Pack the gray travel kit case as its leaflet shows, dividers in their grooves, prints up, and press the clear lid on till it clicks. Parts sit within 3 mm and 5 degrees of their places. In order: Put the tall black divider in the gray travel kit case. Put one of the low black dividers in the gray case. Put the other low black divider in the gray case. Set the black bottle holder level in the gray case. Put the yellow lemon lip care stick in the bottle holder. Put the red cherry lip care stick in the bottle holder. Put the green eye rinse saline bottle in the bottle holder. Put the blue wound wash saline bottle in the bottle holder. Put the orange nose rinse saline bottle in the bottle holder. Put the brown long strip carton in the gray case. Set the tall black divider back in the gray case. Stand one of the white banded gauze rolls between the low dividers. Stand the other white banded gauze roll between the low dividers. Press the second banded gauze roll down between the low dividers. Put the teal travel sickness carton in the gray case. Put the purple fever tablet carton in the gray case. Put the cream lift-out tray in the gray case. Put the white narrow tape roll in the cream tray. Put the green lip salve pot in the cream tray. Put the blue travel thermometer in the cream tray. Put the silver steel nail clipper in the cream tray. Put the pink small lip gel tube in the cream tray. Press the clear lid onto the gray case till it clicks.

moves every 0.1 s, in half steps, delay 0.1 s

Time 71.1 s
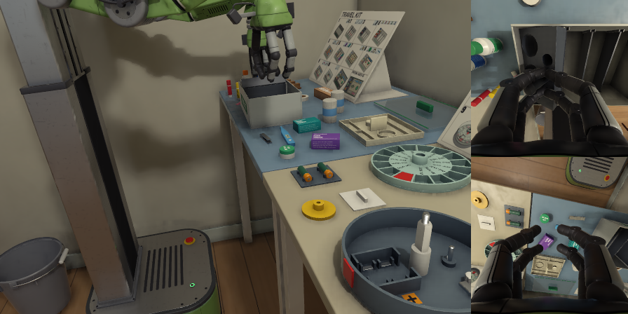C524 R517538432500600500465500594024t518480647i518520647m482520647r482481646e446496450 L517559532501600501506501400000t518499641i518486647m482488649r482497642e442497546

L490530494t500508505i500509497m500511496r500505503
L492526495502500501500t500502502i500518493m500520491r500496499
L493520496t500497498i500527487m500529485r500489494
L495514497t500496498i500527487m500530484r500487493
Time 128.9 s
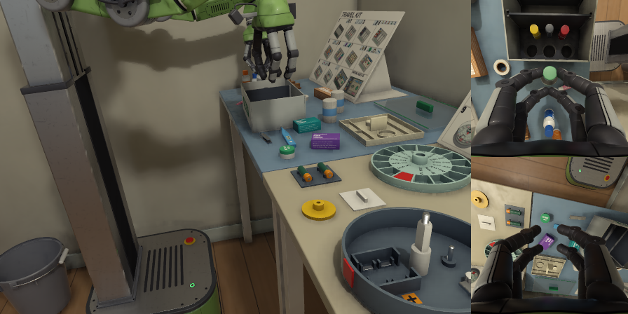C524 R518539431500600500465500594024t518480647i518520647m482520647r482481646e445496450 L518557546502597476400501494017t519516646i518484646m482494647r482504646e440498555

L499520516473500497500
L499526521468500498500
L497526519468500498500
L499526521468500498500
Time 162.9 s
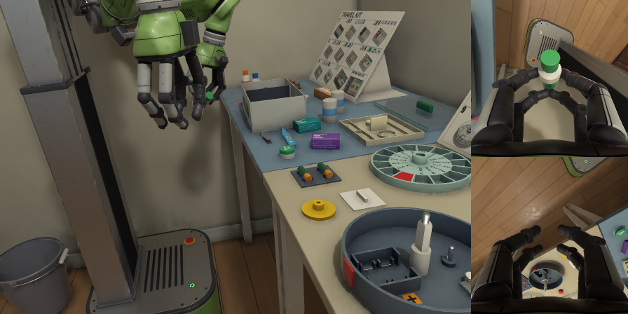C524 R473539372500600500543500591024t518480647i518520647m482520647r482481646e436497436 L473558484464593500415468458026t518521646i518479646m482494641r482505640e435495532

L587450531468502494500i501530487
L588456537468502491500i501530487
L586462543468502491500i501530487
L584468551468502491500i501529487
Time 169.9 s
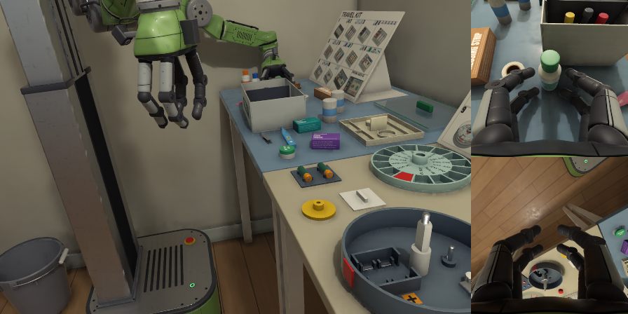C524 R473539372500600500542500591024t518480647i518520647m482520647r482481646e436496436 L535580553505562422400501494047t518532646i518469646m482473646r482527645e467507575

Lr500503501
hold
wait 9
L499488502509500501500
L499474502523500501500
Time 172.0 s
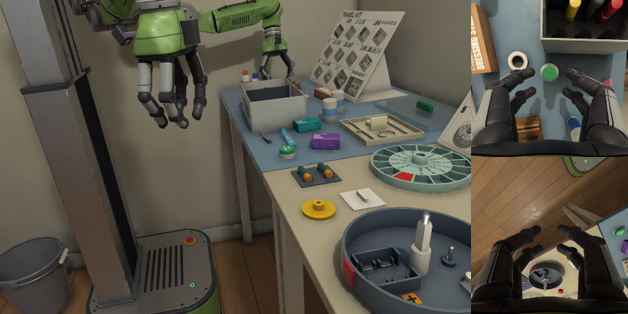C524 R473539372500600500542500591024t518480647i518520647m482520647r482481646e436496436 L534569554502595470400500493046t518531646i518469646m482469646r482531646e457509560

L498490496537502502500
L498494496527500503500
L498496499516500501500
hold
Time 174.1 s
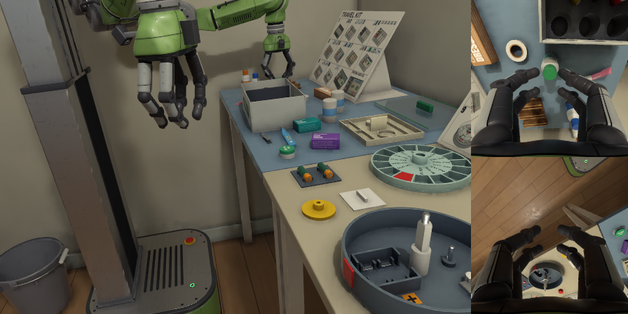C524 R473539372500600500542500591024t518480647i518520647m482520647r482481646e436496436 L535567553500600500400500494027t518520646i518477646m482477646r482522646e457508553

Lt500496500i500504500m500504500r500496500
Lt500495500i500504500m500504500r500496500
Lt500501500i500499500r500496500
Lt500501500i500499500m500504501r500496500
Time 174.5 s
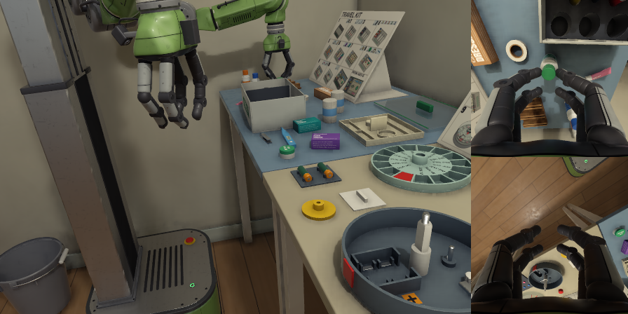C524 R473539372500600500542500591024t518480647i518520647m482520647r482481646e436496436 L535567553500600500400500494019t518516647i518480647m482481646r482517646e457508553

Lm500504501r500496500
Lm500504500r500496500
Lm500506500r500496500
Lm500506500r500496500
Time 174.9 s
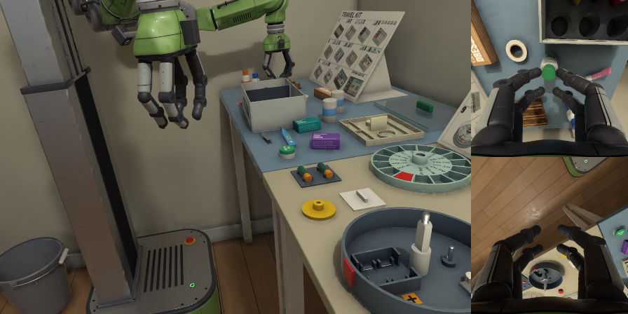C524 R473539372500600500542500591024t518480647i518520647m482520647r482481646e436496436 L535567553500600500400500494022t518517647i518480647m482485647r482513646e457508553

Lm500505500r500495500
Lm500506500r500495500
Lm500506500r500495500
Lt500497499i500504499m500504498r500497499
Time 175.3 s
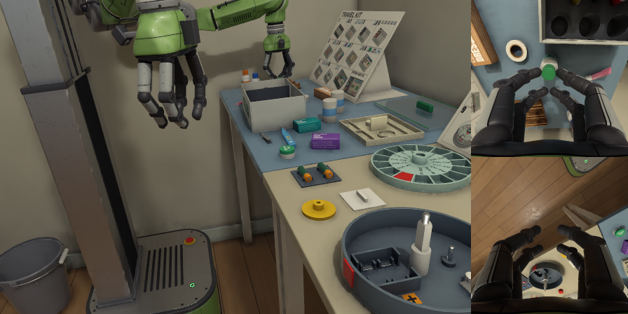C524 R473539372500600500542500591024t518480647i518520647m482520647r482481646e436496436 L535567553500600500400500494022t518517647i518480647m482492647r482508647e457508553

Lt500492498i500511497m500509495r500491496
Lt500488496i500517494m500515492r500485492
Lt500488495i500517494m500516492r500484492
Lt500488495i500517494
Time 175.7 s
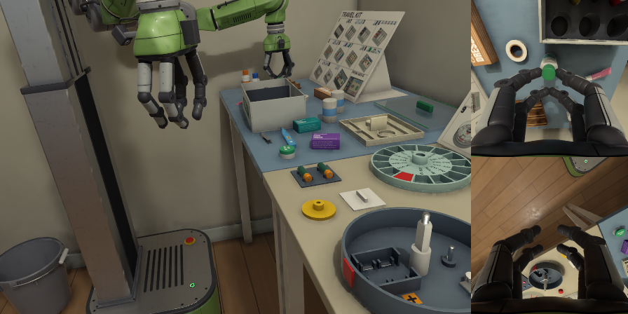C524 R473539372500600500542500591024t518480647i518520647m482520647r482481646e436496436 L535567553500600500400500494018t518515647i518481646m482494646r482506646e457508553

hold
hold
Re501508498 L497470498
L492440495
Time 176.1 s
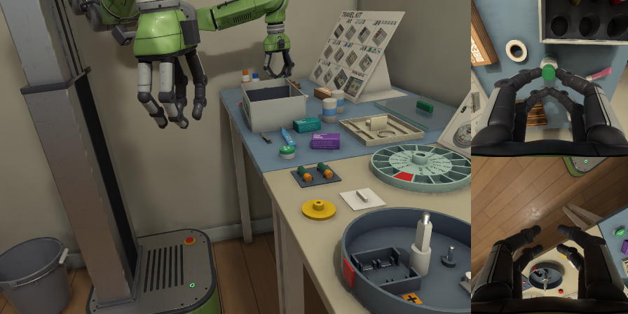C524 R473539372500600500542500591024t518480647i518520647m482520647r482481646e436496436 L535567553500600500400500494017t518514646i518482646m482495646r482505646e457508553

L488416490
L482402484
L479398477
L471408467e493458488
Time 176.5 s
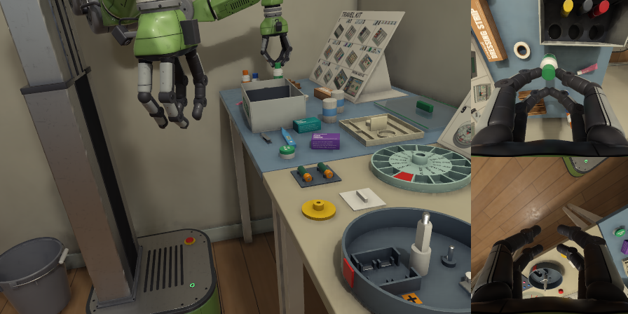C524 R473539372500600500543500591024t518480647i518520647m482520647r482481646e436497436 L532550551501600500400501494017t518514646i518482646m482495646r482505646e456502552

L454444449e476480485
L442488435
L447528442
L464550460
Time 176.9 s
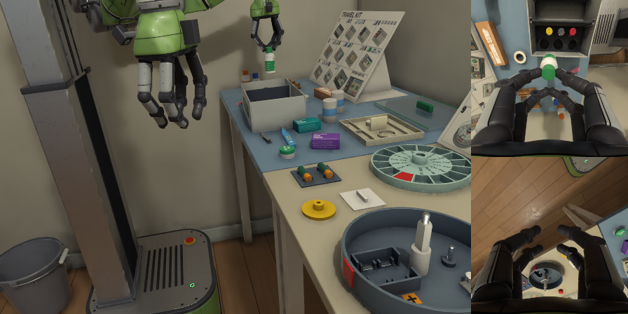C524 R473539372500600500542500591024t518480647i518520647m482520647r482481646e436496436 L524539541501600501400501494017t518514646i518482646m482495646r482505646e449498548

L481564481
L493566496
L497556501
L499536502
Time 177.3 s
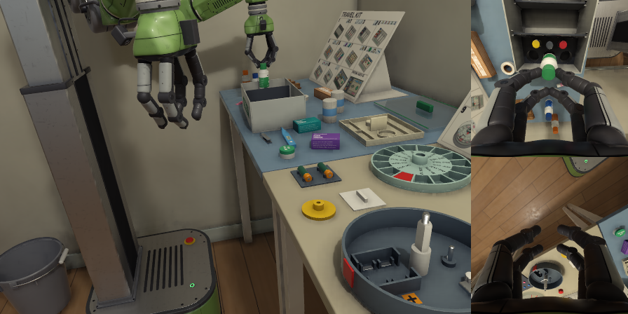C524 R473539372500600500542500591024t518480647i518520647m482520647r482481646e436496436 L519551535500600501400500494017t518514646i518482646m482495646r482505646e445505547

L496518502
hold
hold
hold
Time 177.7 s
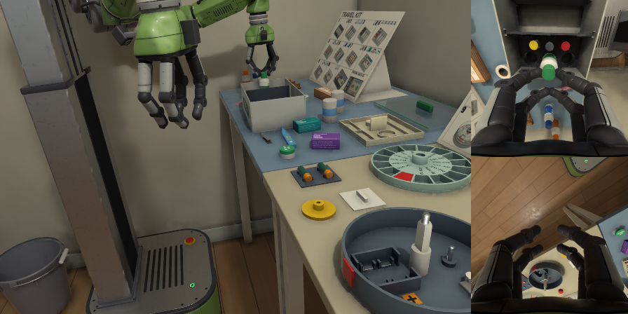C524 R473539372500600500542500591024t518480647i518520647m482520647r482481646e436496436 L519557535500600501400500494017t518514646i518482646m482495646r482505646e444507547

hold
hold
hold
hold
L497500501
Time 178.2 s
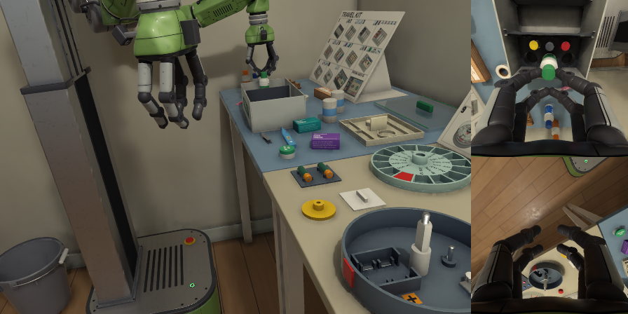C524 R473539372500600500542500591024t518480647i518520647m482520647r482481646e436496436 L519557535500600500400500494017t518514646i518482646m482495646r482505646e444507547

L497502501499500497500
L499506502
L499510502
L498512503
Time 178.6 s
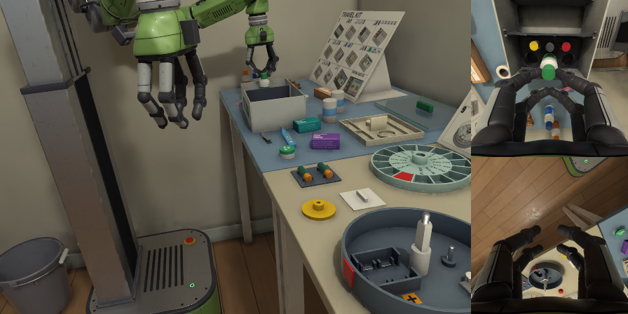C524 R473539372500600500542500591024t518480647i518520647m482520647r482481646e436496436 L519558535502600500400502494017t518514646i518482646m482495646r482505646e443508547

L496514502
L497518501
L499522502
L499522502
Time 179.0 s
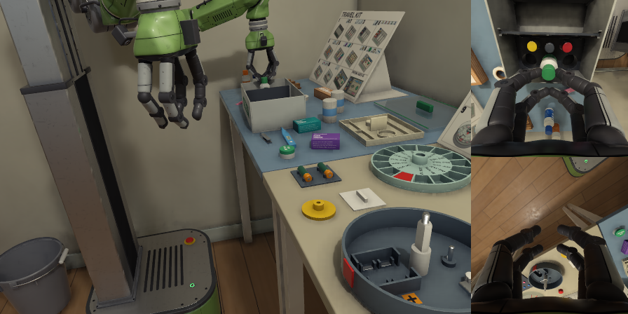C524 R473539372500600500542500591024t518480647i518520647m482520647r482481646e436496436 L519562535501600500400501494017t518514646i518482646m482495646r482505646e443509547

L499520502
L497512501
hold
hold
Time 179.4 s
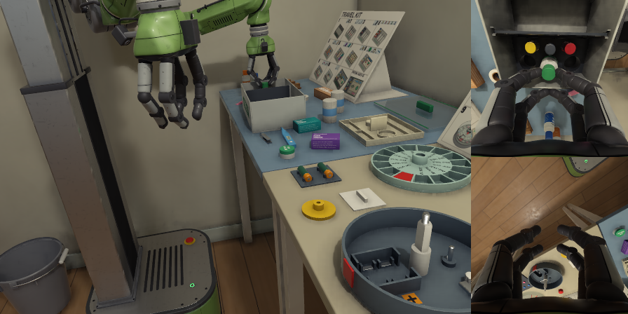C524 R473539372500600500542500591024t518480647i518520647m482520647r482481646e436496436 L519565535501600500400501494017t518514646i518482646m482495646r482505646e443511547

hold
Lt500494498i500509497m500508496r500492496
Lt501500500i500501500m500501500r500499500
Lt500501500i500499500m500499500r500501500
Lt500501500i500498500m500499500r500502500
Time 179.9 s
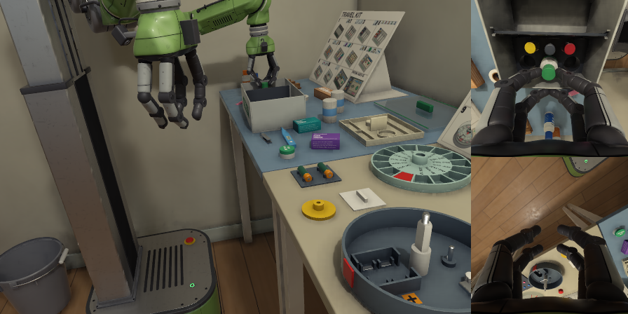C524 R473539372500600500542500591024t518480647i518520647m482520647r482481646e436496436 L519565535501600500400501494018t519515647i518481646m482494646r482506646e443511547

Lt499502500i500498500m500498500
Lt500503500i500498500m500497500r500502500
Lt500508500i500493500m500488500r500512500
Lt500506500i500495500m500486500r500514500
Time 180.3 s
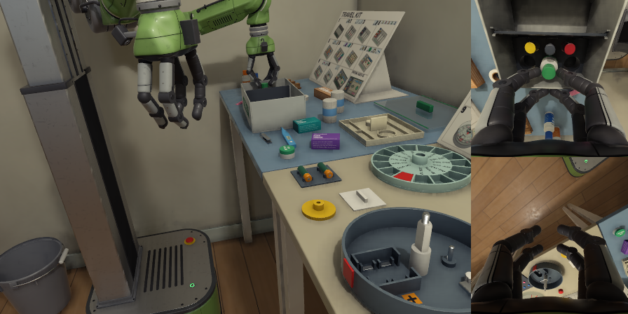C524 R473539372500600500542500591024t518480647i518520647m482520647r482481646e436496436 L519565535501600500400501494023t518518647i518479647m482492646r482508646e443511547

Lt500502500i500497500
Li500501500
Lt500499500i500503500
Li500503500
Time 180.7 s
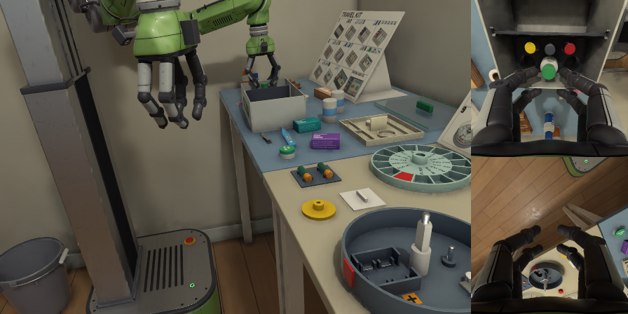C524 R473539372500600500542500591024t518480647i518520647m482520647r482481646e436496436 L519565535501600500400501494032t518522647i518474647m482478646r482521646e443511547

hold
hold
L498500506
L498500515
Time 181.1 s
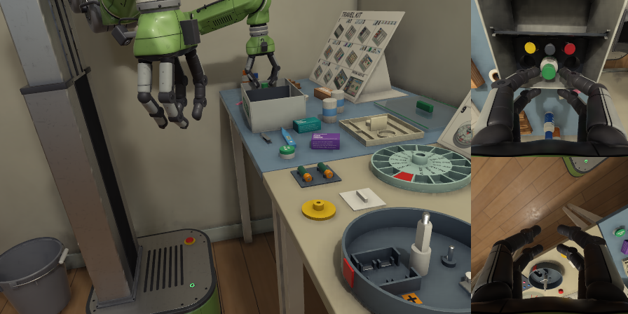C524 R473539372500600500542500591024t518480647i518520647m482520647r482481646e436496436 L519565535501600500400501494029t518522647i518477647m482478646r482522646e443511547

L497498519
L496498521
L496498521
L496498521
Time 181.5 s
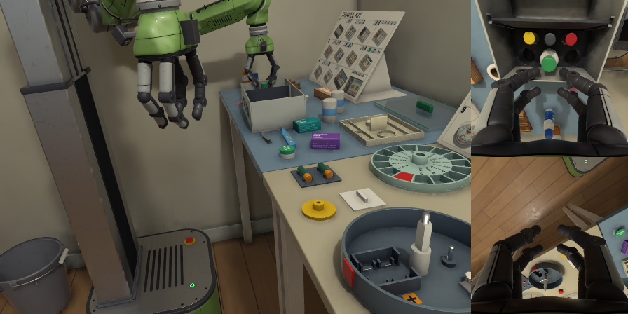C524 R473539372500600500542500591024t518480647i518520647m482520647r482481646e436496436 L519565539501600500400501494029t518522647i518477647m482478646r482522646e442511548

L497500524
L497500524
L497500524
L497500524
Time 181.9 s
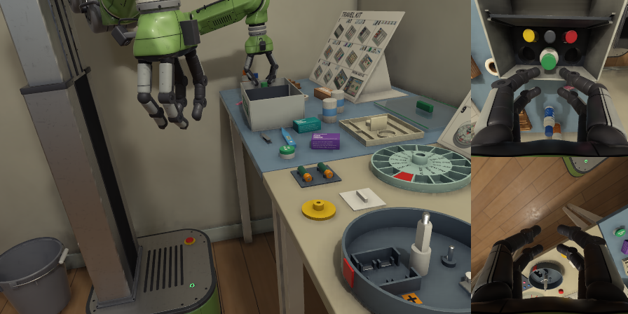C524 R473539372500600500543499591024t518480647i518520647m482520647r482481646e436496436 L519565543502600500400502494029t519522647i518477647m482478646r482522646e441511550

L497498524t500500499
L497498524
L496494517
L498484503
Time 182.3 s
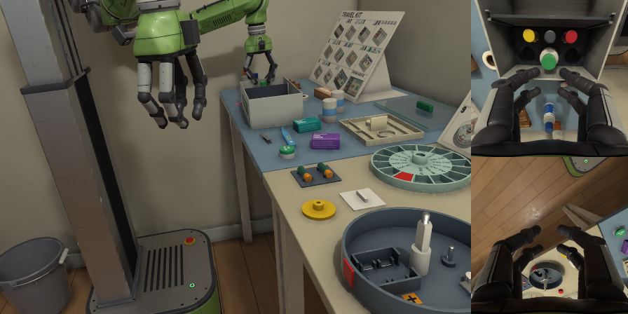C524 R473539372500600500542500591024t518480647i518520647m482520647r482481646e436496436 L518565547501600500400501494029t519522646i518477647m482478646r482522646e441511551

L498470492e508496495
L499456483t499500500
L501454479
L500462481
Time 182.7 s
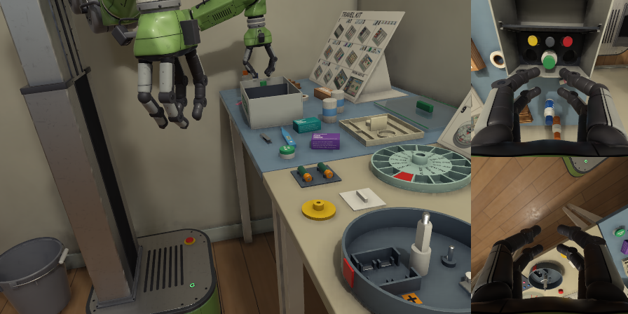C524 R473539372500600500543500591024t518480647i518520647m482520647r482481646e436497436 L519558545502600500400502494029t518522646i518477647m482478646r482522646e442510550

L498476489
L498488496
hold
hold
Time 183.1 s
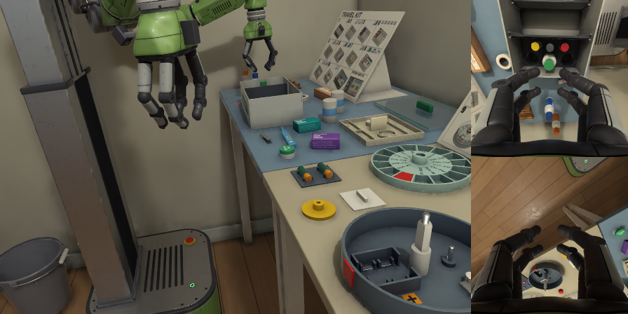C524 R473539372500600500542500591024t518480647i518520647m482520647r482481646e436497436 L519554542502600500400502494029t518522646i518477647m482478646r482522646e443507549

hold
hold
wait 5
L496498533500498500500t501503500i500498499m500497500r500503500
L493498567499496502500i500498499
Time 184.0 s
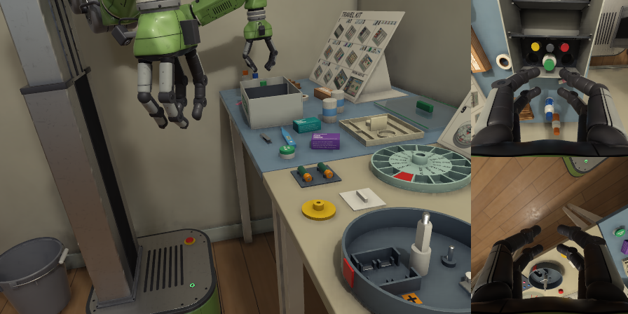C524 R473539372500600500543500591024t518480647i518520647m482520647r482481646e436497436 L519554543501600500400501494029t518522646i518477647m482478646r482522646e443507549

L490498591499496502500i500498500
L489498602500496500500
L489496607502494501500
L490496605502494501500
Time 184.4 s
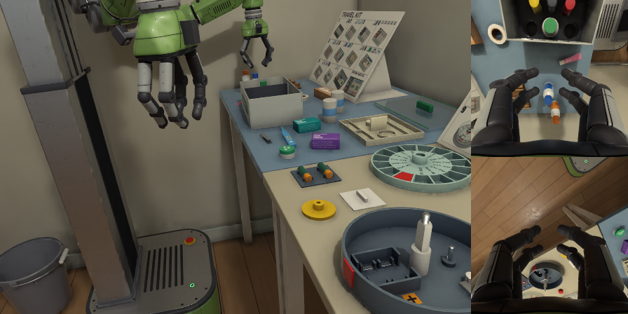C524 R473539372500600500542500591024t518480647i518520647m482520647r482481646e436497436 L517554563501600499400501490034t519525646i518475646m482475647r482525646e442507555

L491498601502496501500e508502529
L491498592502496501500e509504527
Re500500500 L492498568e509504523
L494498543500498500500
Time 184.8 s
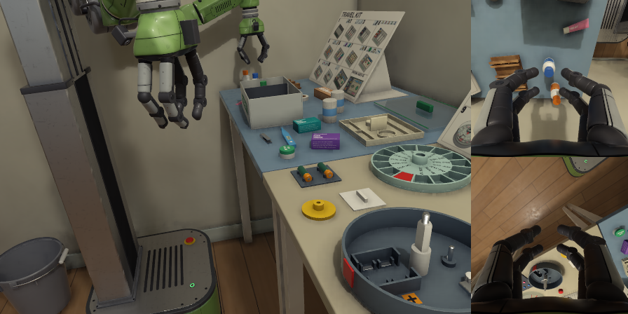C524 R473539372500600500542500591024t518480647i518520647m482520647r482481646e436497436 L515553583500600500401500487035t519525646i518475647m482475647r482525646e443507561

L496496521
hold
hold
L498500499
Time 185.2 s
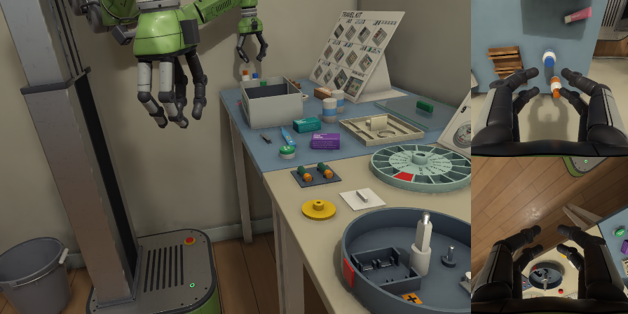C524 R473539372500600500543500591024t518480647i518520647m482520647r482481646e436497436 L515553587500600499401500486035t519525646i518475647m482475647r482525646e444507563

hold
hold
hold
L498520499
L498542499502500501500
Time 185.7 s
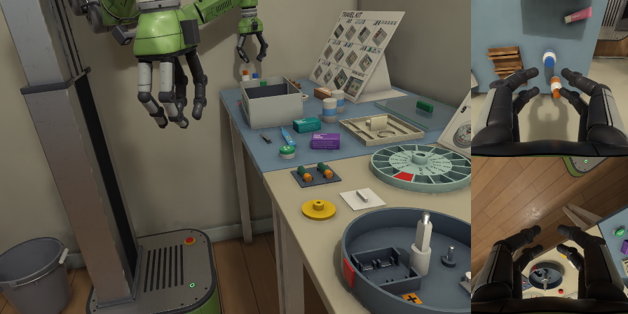C524 R473539372500600500542500591024t518480647i518520647m482520647r482481646e436497436 L515553587500600500401500486035t519525646i518475647m482475647r482525646e444507563

L498550499
L500546500501500498500
L500538500
L497526501
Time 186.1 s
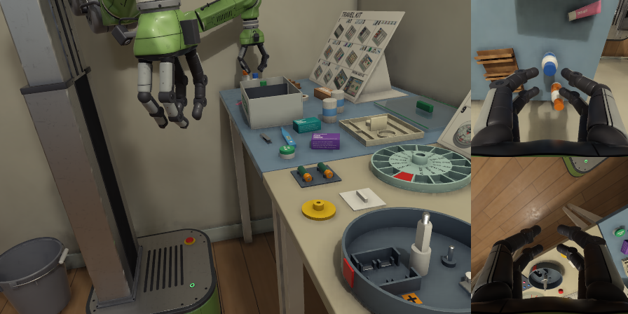C524 R473539372500600500542500591024t518480647i518520647m482520647r482481646e436497436 L515564587499600500401499486035t519525646i518475647m482475647r482525646e443512563

L497514501
hold
hold
hold
Lt500498500i500503500m500503500r500498500
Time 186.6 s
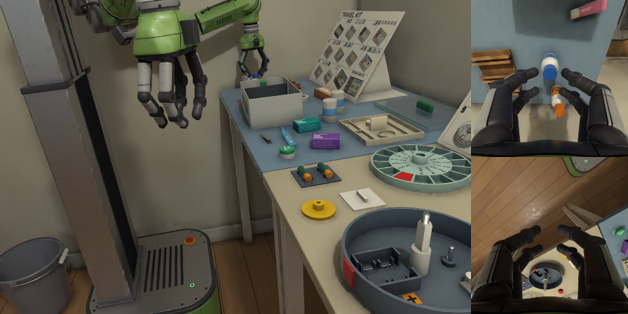C524 R473539372500600500543500591024t518480647i518520647m482520647r482481646e436497436 L515567587500600500401500486035t519525646i518475647m482475647r482525646e443513563

Lt500496500i500505500m500505500r500496500
L497498501i500505500r500496500
Lt500496500i500505500m500505500r500496500
Lt500496500i500505500m500505500r500496500
Li500505500m500505500r500496500
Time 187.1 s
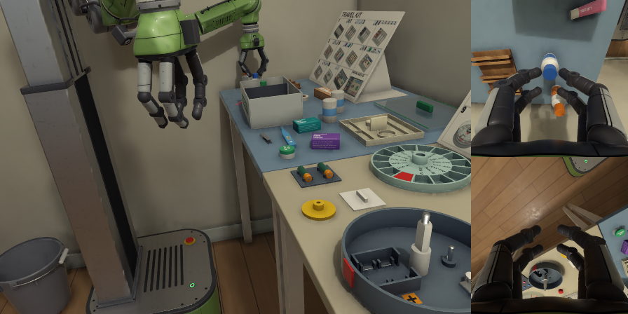C524 R473539372500600500542500591024t518480647i518520647m482520647r482481646e436497436 L515567587500600500401500486025t519521646i518480647m482480646r482521646e442513562

Lt500496500i500505500m500505500r500496500
Lt500501500i500501500m500505500r500496500
Lm500505500r500496500
Li500500499m500505500r500496500
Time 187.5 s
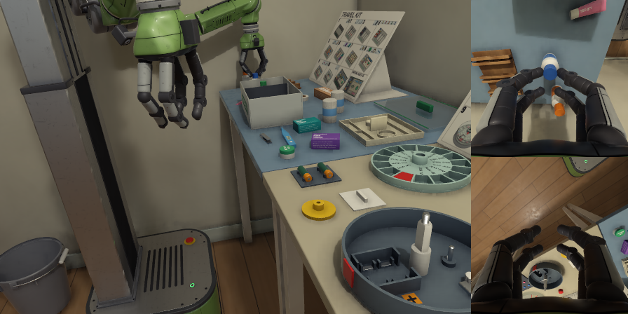C524 R473539372500600500542500591024t518480647i518520647m482520647r482481646e436497436 L515567587500600500401500486020t519519646i518483647m482485647r482516646e443513563

Lm500505500r500496500
Lt500501500m500505500r500496500
Lm500505500r500496500
Lm500505500r500496500
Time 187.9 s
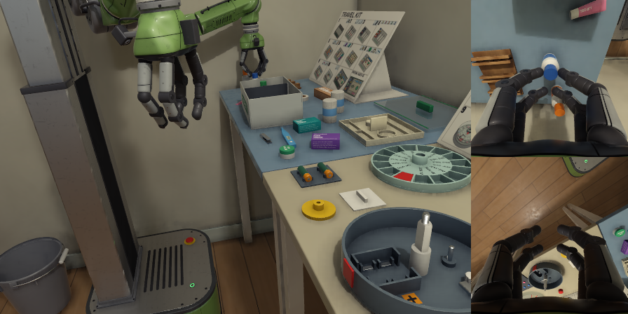C524 R473539372500600500542500591024t518480647i518520647m482520647r482481646e436497436 L515567587500600500401500486022t519520646i518483646m482491647r482512646e443513563

Lr500496500
Lr500495500
Lr500495500
Lt500496499i500506498m500508496r500494497
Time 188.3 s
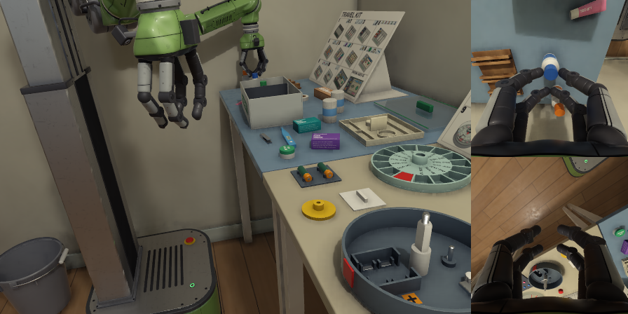C524 R473539372500600500542500591024t518480647i518520647m482520647r482481646e436497436 L515567587500600500401500486022t519521646i518483646m482494647r482508647e443513563

Lt500499500i500501500m500502499r500497499
Lt500496500r500497499
Lt500498499i500504499m500507497r500493497
Lt500494498i500511496m500513494r500487494
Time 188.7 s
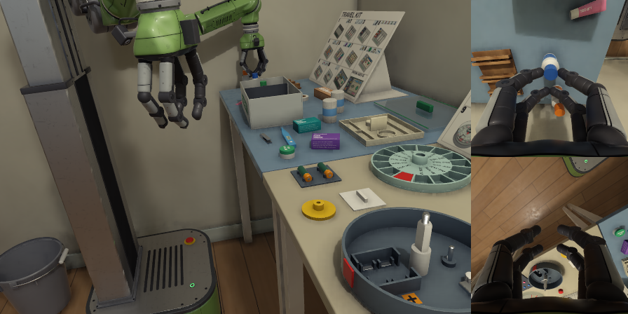C524 R473539372500600500542500591024t518480647i518520647m482520647r482481646e436497436 L515567587500600500401500486020t519519646i518483646m482494647r482507647e443513563

Lt500491496i500517493m500519490r500482491
Li500515494
Lt500490496m500518491r500482491
hold
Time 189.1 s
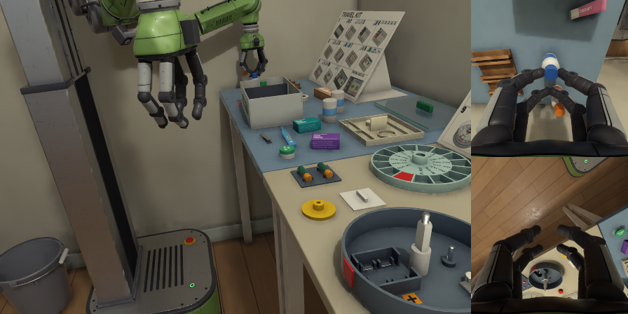C524 R473539372500600500542500591024t518480647i518520647m482520647r482481646e436497436 L515567587500600500401500486017t519519646i518486646m482496647r482506646e442513562

hold
L499474497
L502446494
L502422489
L504410483500502500500
